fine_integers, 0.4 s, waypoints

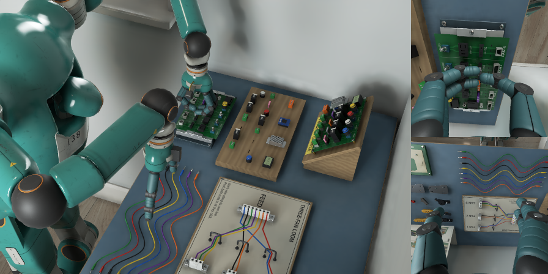R 401 -179 260, 0 0 -100, 0 100 0, 126, tips 0 -75 146, 12 74 147, -12 74 147. L 362 335 50, 3 0 -100, -100 9 -3, 0, tips 0 8 129, 12 -8 131, -12 -8 131. Base. Camera 691 -1154 1357, -14 72 -68, 97 24 5
40100,-17898,26046,15,-31404,-19,12610,0,-7488,14559,1151,7362,14674,-1152,7362,14674,36188,33461,5014,-21020,23061,-401,0,0,843,12933,1151,-773,13074,-1151,-801,13069,0,0,0

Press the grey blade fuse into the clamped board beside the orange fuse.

40091,-17908,26061,13,-31406,-20,12610,0,-7487,14560,1152,7360,14675,-1152,7360,14675,36186,33474,4660,-21711,22404,-388,8,0,573,12806,1151,-591,12975,-1152,-524,12910,19,0,-3
